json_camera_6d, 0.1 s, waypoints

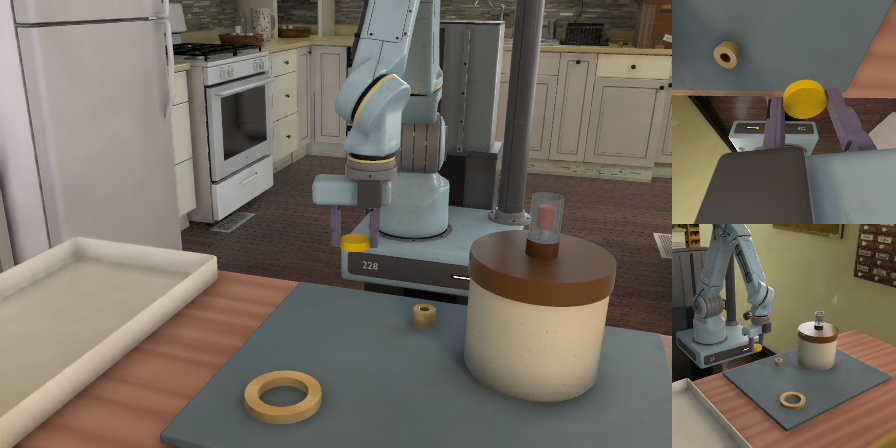R 47 20 905, 0 94 34, -100 -3 8, 41. Camera 1249, 0 -94 -34
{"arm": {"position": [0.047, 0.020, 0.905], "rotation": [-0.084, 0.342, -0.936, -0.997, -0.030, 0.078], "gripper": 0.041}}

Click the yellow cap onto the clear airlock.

{"arm": {"position": [0.107, -0.033, 0.844], "rotation": [-0.078, 0.343, -0.936, -0.997, -0.027, 0.074], "gripper": 0.031}}
